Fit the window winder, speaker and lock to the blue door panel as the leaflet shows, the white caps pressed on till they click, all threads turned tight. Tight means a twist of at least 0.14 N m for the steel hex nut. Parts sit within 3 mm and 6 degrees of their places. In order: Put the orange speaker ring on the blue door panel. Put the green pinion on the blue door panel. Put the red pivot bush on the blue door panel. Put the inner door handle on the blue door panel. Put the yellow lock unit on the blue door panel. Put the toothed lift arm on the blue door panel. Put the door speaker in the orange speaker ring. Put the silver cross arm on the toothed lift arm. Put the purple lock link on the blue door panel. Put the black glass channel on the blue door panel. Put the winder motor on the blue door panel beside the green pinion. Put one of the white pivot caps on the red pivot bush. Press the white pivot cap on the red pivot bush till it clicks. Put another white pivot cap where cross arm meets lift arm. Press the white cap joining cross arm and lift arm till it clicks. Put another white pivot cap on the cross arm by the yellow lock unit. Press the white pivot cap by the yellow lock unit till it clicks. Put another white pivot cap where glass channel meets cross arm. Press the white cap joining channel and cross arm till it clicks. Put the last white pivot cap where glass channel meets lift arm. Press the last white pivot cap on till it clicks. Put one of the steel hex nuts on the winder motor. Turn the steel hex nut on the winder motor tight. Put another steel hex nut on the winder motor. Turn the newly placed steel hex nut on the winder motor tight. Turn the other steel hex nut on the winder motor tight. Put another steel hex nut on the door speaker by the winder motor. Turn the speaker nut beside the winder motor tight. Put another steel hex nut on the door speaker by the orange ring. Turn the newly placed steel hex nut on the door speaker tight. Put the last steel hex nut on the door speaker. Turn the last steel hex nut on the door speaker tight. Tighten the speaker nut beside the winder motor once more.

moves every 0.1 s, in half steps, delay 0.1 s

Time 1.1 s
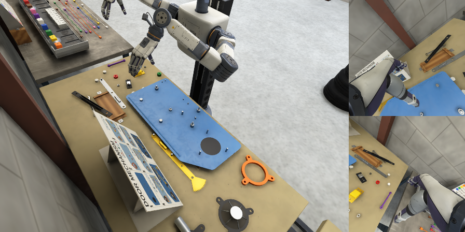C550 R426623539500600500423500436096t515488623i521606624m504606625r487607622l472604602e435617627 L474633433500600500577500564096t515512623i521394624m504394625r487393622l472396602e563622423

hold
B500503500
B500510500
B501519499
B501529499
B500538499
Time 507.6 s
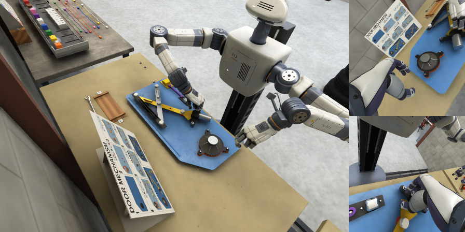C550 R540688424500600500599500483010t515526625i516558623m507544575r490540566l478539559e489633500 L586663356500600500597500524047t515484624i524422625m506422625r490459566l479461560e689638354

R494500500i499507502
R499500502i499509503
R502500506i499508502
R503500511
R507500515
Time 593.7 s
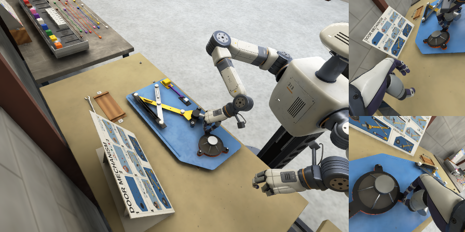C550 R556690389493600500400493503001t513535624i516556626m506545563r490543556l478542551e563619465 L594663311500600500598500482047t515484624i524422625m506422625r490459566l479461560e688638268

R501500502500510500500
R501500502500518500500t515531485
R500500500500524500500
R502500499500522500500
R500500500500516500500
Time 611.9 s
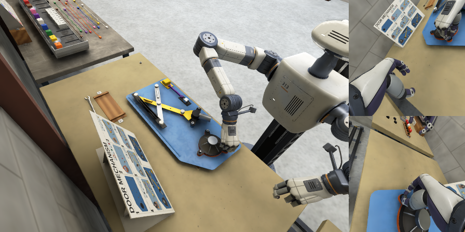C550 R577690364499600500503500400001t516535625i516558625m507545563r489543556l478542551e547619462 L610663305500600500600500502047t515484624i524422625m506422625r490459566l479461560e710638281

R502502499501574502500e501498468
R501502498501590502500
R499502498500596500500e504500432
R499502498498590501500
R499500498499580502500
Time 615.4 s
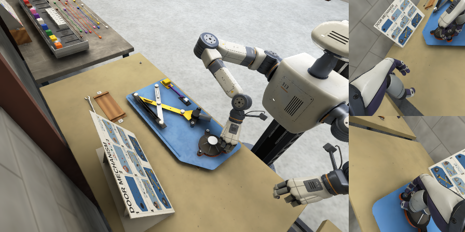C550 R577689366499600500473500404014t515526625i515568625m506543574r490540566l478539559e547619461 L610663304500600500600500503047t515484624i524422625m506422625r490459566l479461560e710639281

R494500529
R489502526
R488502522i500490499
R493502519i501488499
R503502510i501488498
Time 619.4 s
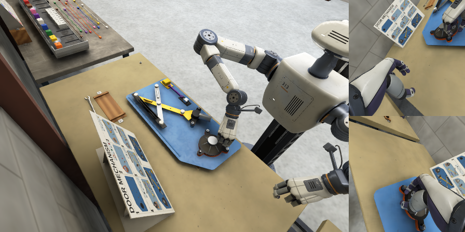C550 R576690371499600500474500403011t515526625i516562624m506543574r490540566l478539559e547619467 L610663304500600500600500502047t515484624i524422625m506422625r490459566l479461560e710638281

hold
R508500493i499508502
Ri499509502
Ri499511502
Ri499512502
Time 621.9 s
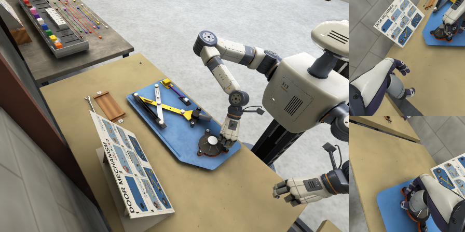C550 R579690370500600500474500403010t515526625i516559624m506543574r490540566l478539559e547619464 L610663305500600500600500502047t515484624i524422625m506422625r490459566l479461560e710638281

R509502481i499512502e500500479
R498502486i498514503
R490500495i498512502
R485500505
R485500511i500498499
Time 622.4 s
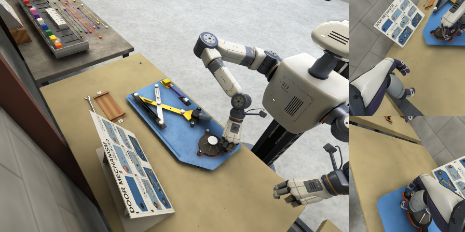C550 R579690367500600500475500403017t515526625i514574627m506543574r490540566l478539559e547619462 L610663304500600500600500503047t515484624i524422625m506422625r490459566l479461560e710639280

R484500515i501494499
R484502515i501491499
R486502517i501488498
R491500517i501487498
R496500516i501486498
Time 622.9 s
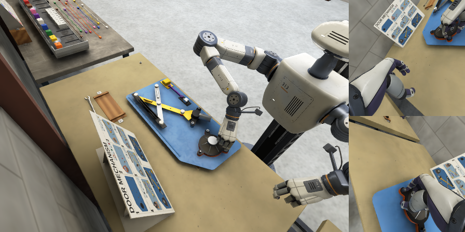C550 R575690371500600500474500403014t515526625i515568625m506543574r490540566l478539559e547620467 L610663304500600500600500502047t515484624i524422625m506422625r490459566l479461560e710639280

R501500510i501489498
R503500503i500497500
R506500500i500503501
R510500497i499505501
R513500494i499504501
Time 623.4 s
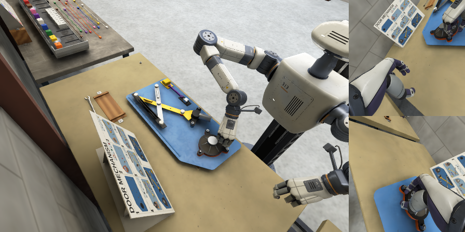C550 R576690371499600500474500403012t515526625i515564625m506543574r490540566l478539559e547620468 L610663304500600500600500502047t515484624i524422625m506422625r490459566l479461560e710639281

R514500490i499504500
R516500485
R516502483i500507501
R515502481i499510502
R510502484i499512503
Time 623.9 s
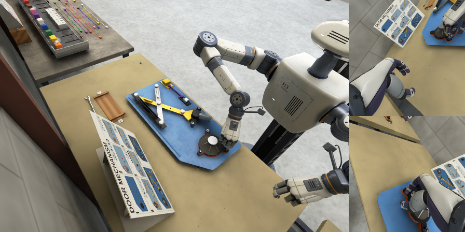C550 R580690369500600500474500403010t515526625i516559623m506543574r490540566l478539559e547620463 L610663305500600500600500502047t515484624i524422625m506422625r490459566l479461560e710639280

R506500484i498515503
R500500485i498517503
R495502491i498511501
R492500500i499502500e501492504
R491500505i500494500
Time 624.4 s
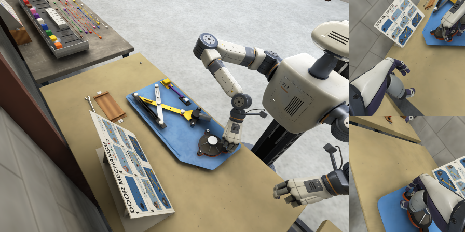C550 R580690367500600500475500403018t515526625i514575626m506543574r490540566l478539559e547620461 L610663304500600500600500502047t515484624i524422625m506422625r490459566l479461560e710639280

R488500508i501492499
R486500510
R483500513i501493499
R482502518i500491499
R484502517i499489498
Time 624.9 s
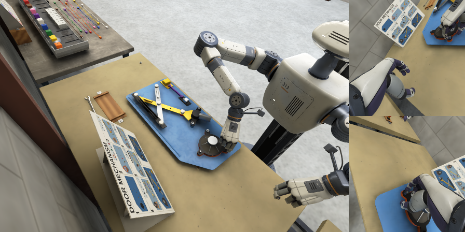C550 R577690368500600500475500403019t515526625i516577627m506543574r490540566l478539559e547619465 L610664304500600501600500503047t515484624i524422625m506422625r490459566l479461560e710639280

Ri499486498
Ri501484497
Ri502484497
hold
R502500499i500497499
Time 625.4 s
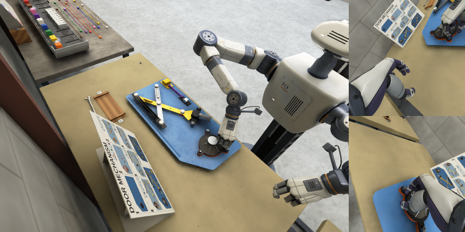C550 R576690370499600500474500403011t515526625i516561624m506543574r490540566l478539559e547619466 L610663304500600500600500502047t515484624i524422625m506422625r490459566l479461560e710639281

R499500504i500499500
R498500509i500501500
R497500509i500502501
R498500507i499505501
R502500501i499505501
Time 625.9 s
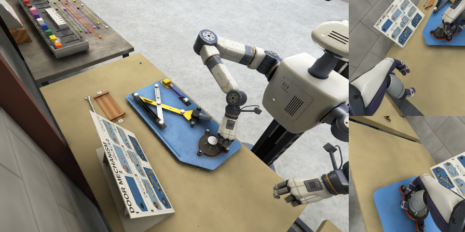C550 R575690372500600500475500403012t515526625i515564625m506543574r490540566l478539559e547620468 L610663304500600500600500502047t515484624i524422625m506422625r490459566l479461560e710639281

R508500498i499504501
R511500495
R514500492
R517500488i500503501
R518500484i500505501
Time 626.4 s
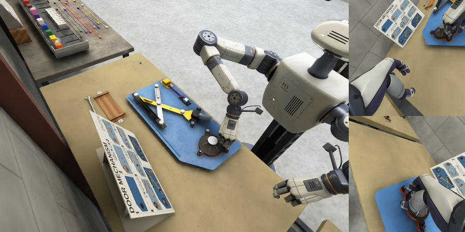C550 R577690371499600500474500403011t515526625i515561625m506543574r490540566l478539559e547620466 L610663305500600500600500502047t515484624i524422625m506422625r490459566l479461560e710639281

R519500482i500508501
R517502480i499512502
R509502483i499514502
R500500485i498515502
hold
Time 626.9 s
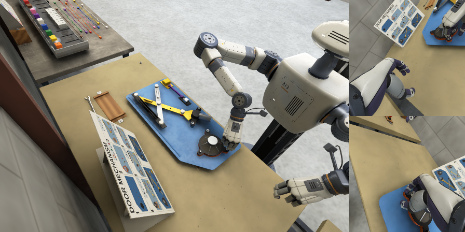C550 R580690367500600500475500403016t515526625i515571626m506543574r490540566l478539559e547620461 L610663304500600500600500503047t515484624i524422625m506422625r490459566l479461560e710639280

R495500497i499503500
R494500502i500496500
R491500505i500494500
R486500508i500494500
R485500513i500494499
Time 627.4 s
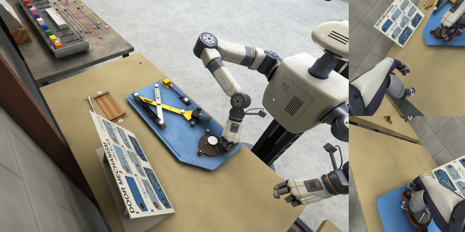C550 R579690367500600500475500403017t515526625i515573626m506543574r490540566l478539559e547620463 L610663304500600500600500503047t515484624i524422625m506422625r490459566l479461560e710639281

R482502516i500493499e502494520
R483502520i500490498
R481502520i500487498
R485502521i500484497
R496500516i501484497
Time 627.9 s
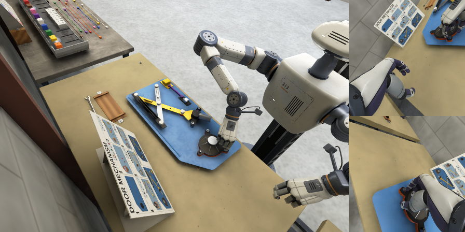C550 R575690371500600500475500403013t515526625i515564625m506543574r490540566l478539559e547619467 L610663305500600500600500502047t515484624i524422625m506422625r490459566l479461560e710639281

R502500508i501491498
R504500501i500502501
R508502498i499506502
R511500495i499507502
R514500492
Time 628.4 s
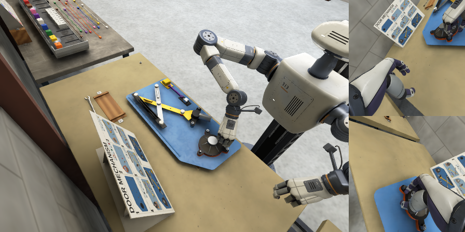C550 R577690371500600500474500403012t515526625i515564625m506543574r490540566l478539559e547620467 L610663305500600500600500502047t515484624i524422625m506422625r490459566l479461560e710639280

R515500487i500504500
R516500485i500506501
R518500482
R517500480i499512502
R509502481i499514503
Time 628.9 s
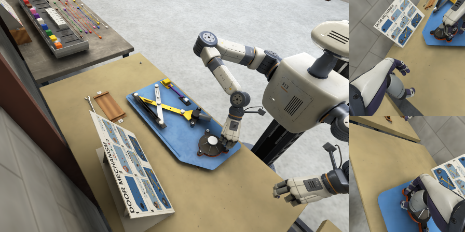C550 R580690369500600500474500403010t515526625i516560624m506543574r490540566l478539559e547620463 L610663305500600500600500502047t515484624i524422625m506422625r490459566l479461560e710639281

R502500485i498515502
R496502493i498509501
R496500499i499501500
R492500502i500495500
R489500505i501494500
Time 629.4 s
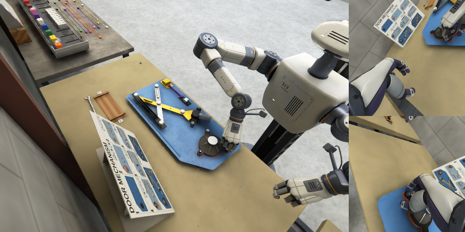C550 R579690367500600500475500403017t515526625i515572626m506543574r490540566l478539559e547620461 L610663304500600500600500502047t515484624i524422625m506422625r490459566l479461560e710639280

R486500508i501494499
R484500509i500494499
R484496503i500493499
R483492493498492501500i499491498e502492501
R488488483492468500500i499489498e503488510
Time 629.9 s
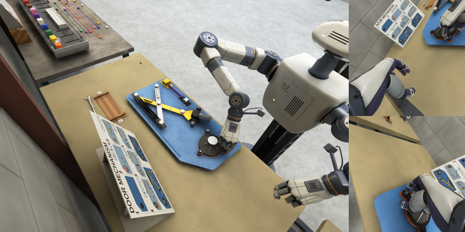C550 R576689366500600499479499402015t515526625i515569626m506543574r490540566l478539559e547619464 L610663304500600500600500502047t515484624i524422625m506422625r490459566l479461560e710639280

R498486480488446502500i500491498e504484513
R502488485490436501500i500497499e505478511
R500492492496436499500i500502501e502488508
R497496497498446499500i500504501e495524506
R499498498498466499500
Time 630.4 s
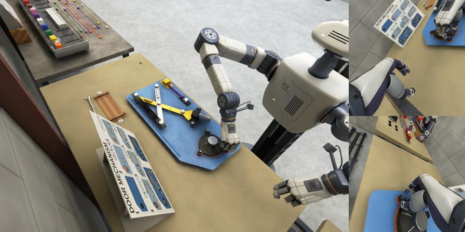C550 R576687363502600494524494403013t515526625i515565625m506543574r490540566l478539559e548618466 L610663304500600500600500502047t515484624i524422625m506422625r490459566l479461560e710638281

hold
hold
hold
hold
R499502502500492500500
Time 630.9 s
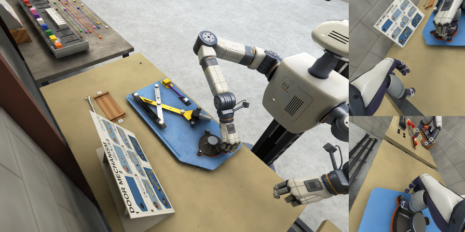C550 R576687363502600493530493405014t515526625i515567625m506543574r490540566l478539559e547620466 L610663304500600500600500502047t515484624i524422625m506422625r490459566l479461560e710638281

R499504502500486500500
R501506502500484500500
R500510500501486502500
R500516500
R500518500
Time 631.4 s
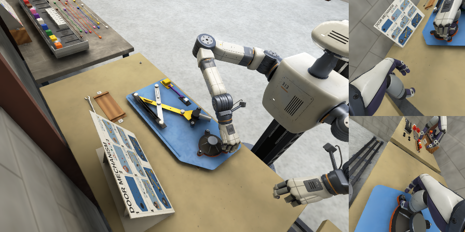C550 R576689364502600494540493408014t515526625i515567625m506543574r490540566l478539559e546624466 L610663304500600500600500502047t515484624i524422625m506422625r490459566l479461560e710638281

R500514500
hold
hold
hold
Rt500506500i500496500
hold
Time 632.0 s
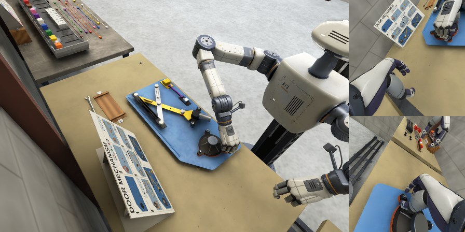C550 R576690364502600494540494408011t515528625i516565625m506543574r490540566l478539559e546625466 L610663305500600500600500502047t515484624i524422625m506422625r490459566l479461560e710638281

Rt500507500i500495500
Rt500501499i500495500
Rt500501499i500495500
Ri501495500
Rt500503499i500498499
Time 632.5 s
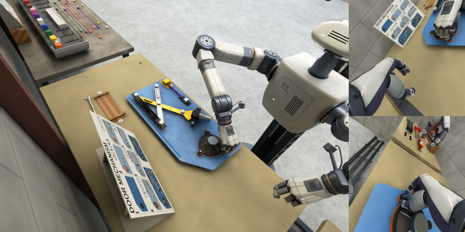C550 R576690364502600494540494408008t515528625i516559626m506543574r490540566l478539559e546625466 L610663304500600500600500503047t515484624i524422625m506422625r490459566l479461560e710638281

Rt500509498i501493497m500500499r500500499
Rm500500498r500501498l501500499
Rt500508498i501493498m500500497r500500497l501500498
Rt500507498i501493498m500500497r500500497
Rt500508498i501491497m500500497r500500498l500500498
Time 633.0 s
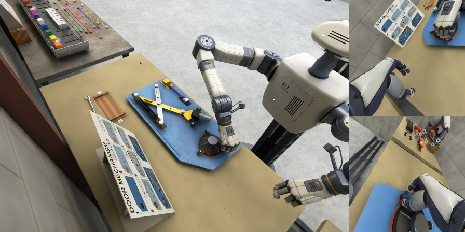C550 R576690364502600494540494408002t515534623i516558625m506544571r490540563l479539557e546625466 L610663304500600500600500502047t515484624i524422625m506422625r490459566l479461560e710638281

Rt501508498i502490497r500501498l500501498
Rt501509497i502489496m500500498
Rt501511497i502487496m500500498r500501498
Rt501512497i502486495l500500499
Rt501513496i503485494
hold
Rt501515495i503483493m500500498r500500499l500500499
R500502500499510498500t501516494i502482492
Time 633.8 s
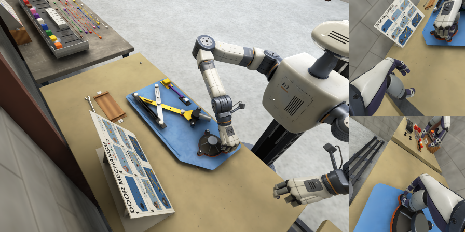C550 R576690364502600494540494408001t516534624i517557625m506544568r490541560l478540555e546625466 L610663304500600500600500502047t515484624i524422625m506422625r490459566l479461560e710638281

R500504500499524498500e504470501
R500504500500536500500t502518493i504480491r500501499l500501499
R500504500500540500500t502519493m500500499
R500504500500540500500t503520493i504479491r500501498
R498504501500540500500t504521492i504478490m500501498l501500499
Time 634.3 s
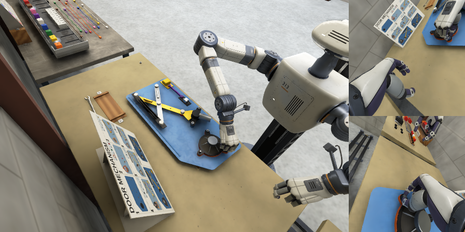C550 R577690364501600494514493401000t513535623i516557625m507544566r490542559l478541553e547617465 L610663304500600500600500502047t515484624i524422625m506422625r490459566l479461560e710638281

R498502501500532500500t506522491i504477489
Rt507523491i504476489e499502498
R498502501498506501500t507524490i503475488m500500499r499500499l500500499
Rt508525489i504475487
Rt508526489i504474487m500500499r500501499
